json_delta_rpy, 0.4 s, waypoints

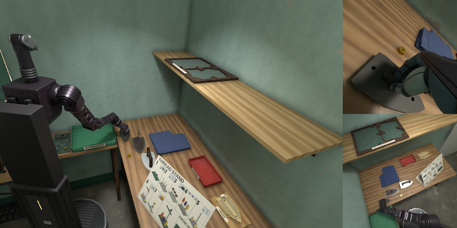R 517 -297 39, 3 4 -100, 35 -94 -3, 9, tips 14 31 105, 18 52 104, 4 52 103, -8 34 56, -18 33 50. Base. Camera -772 -720 1048, 86 2 -51, 8 -99 8

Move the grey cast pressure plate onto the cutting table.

{"arm": {"position": {"x": 0.3, "y": 0.2, "z": -14.5}, "rotation": {"roll": 0.1, "pitch": -0.2, "yaw": 0.0}, "grip": 0.00, "thumb": {"thumb_x": 1.1, "thumb_y": 20.7, "thumb_z": -8.2}, "index": {"index_x": -0.4, "index_y": -9.6, "index_z": -3.6}, "middle": {"middle_x": 0.1, "middle_y": -8.6, "middle_z": -4.4}, "ring": {"ring_x": -0.1, "ring_y": 0.8, "ring_z": -0.5}, "little": {"little_x": 0.7, "little_y": 0.0, "little_z": -0.3}}, "base": {"forward": 0.1, "left": -0.1, "turn_left": 0.0}}
